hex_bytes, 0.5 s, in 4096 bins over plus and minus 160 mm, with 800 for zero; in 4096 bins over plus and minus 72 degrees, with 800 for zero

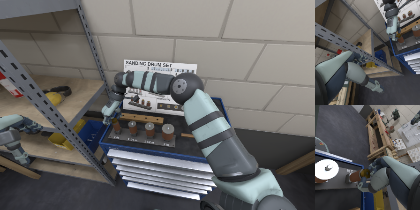R -204 446 363, 0 100 -1, -69 0 -73, 13, tips 14 22 91, 14 58 92, 5 37 62, -8 34 55. L -317 276 155, 0 100 1, 39 1 -92, 81, tips 13 10 103, 18 -89 104, 3 -89 105, -11 -90 102. Base. Camera 548, 0 68 73, 100 0 0

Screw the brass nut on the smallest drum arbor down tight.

8028028047FF800A2BFFF80D8857D981A77A7D08007FE7B78077F77D77FB800801800800800000800800800800800800800800800800800800800800800
